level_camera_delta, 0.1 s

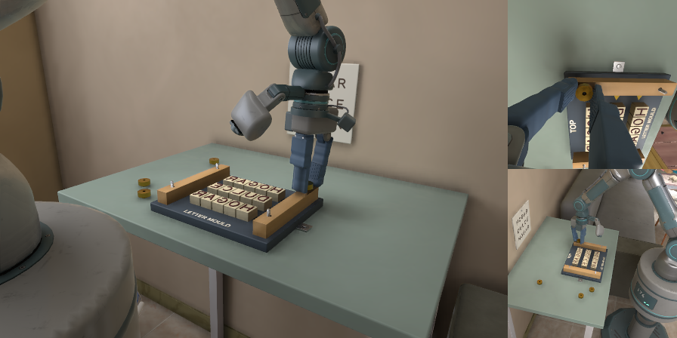R 96 253 652, -5 100 -5, -74 -7 -66, 26. Base. Camera 311, 1 32 95, 100 -2 0

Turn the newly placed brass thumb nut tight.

R499500502501522501489 B500500500
